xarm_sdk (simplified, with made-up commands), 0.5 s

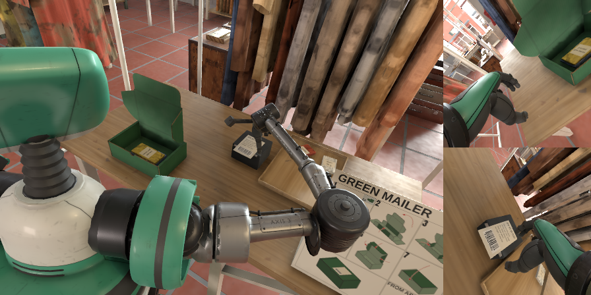R 547 -388 126, 7 -18 -98, 100 6 6, 71, tips 15 4 124, 24 90 126, 6 90 125, -10 40 66, -21 39 59. L 563 283 139, 11 -7 -99, -83 55 -14, 59, tips 14 -9 124, 24 -84 125, 6 -84 125, -9 -40 66, -22 -39 60. Base. Camera -175 -291 714, 75 3 -66, 11 -99 7
right.set_servo_cartesian([546.9, -388.4, 126.1, 176.6, 10.5, 93.0])
right.set_gripper_position(631)
right.move_thumb(15.1, 3.7, 124.4)
right.move_index(24.0, 89.8, 125.8)
right.move_middle(6.4, 90.3, 125.5)
right.move_ring(-9.8, 40.2, 65.9)
right.move_little(-21.1, 39.4, 59.5)
left.set_servo_cartesian([563.1, 283.1, 139.5, -172.2, 0.2, -123.5])
left.set_gripper_position(525)
left.move_thumb(14.4, -9.5, 124.0)
left.move_index(24.0, -83.8, 125.2)
left.move_middle(6.0, -83.8, 125.5)
left.move_ring(-9.5, -39.9, 65.6)
left.move_little(-21.5, -39.5, 59.8)
base.move(0.0, 0.0, 0.0)

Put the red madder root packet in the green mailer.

right.set_servo_cartesian([606.0, -495.9, 124.0, 177.2, 14.2, 111.3])
right.set_gripper_position(632)
right.move_thumb(15.1, 3.4, 124.4)
right.move_index(24.0, 90.0, 125.8)
right.move_middle(6.4, 90.4, 125.5)
right.move_ring(-9.9, 40.3, 65.6)
right.move_little(-21.3, 39.5, 59.0)
left.set_gripper_position(530)
left.move_thumb(14.4, -9.3, 124.0)
left.move_index(23.9, -83.1, 125.3)
left.move_little(-21.4, -39.5, 59.8)
base.move(0.0, -0.1, 0.0)
